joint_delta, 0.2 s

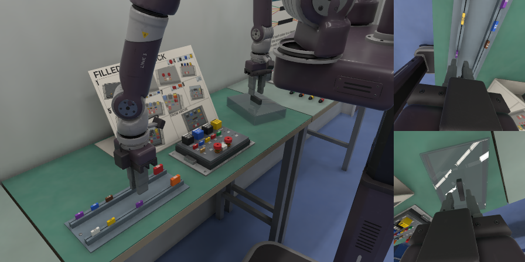R joints 16 56 21 110 -2 -7 15, 345 -269 91, -1 0 -100, -49 -87 0, 32. L joints 37 37 70 55 3 17 40, 344 399 71, 1 -1 -100, 99 -17 1, 16. Torso joints 874. Base. Camera -96 810 554, 48 -72 -49, -83 -56 1

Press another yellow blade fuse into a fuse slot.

R500500500500502500498500 L556574437439479547464500 B500500500
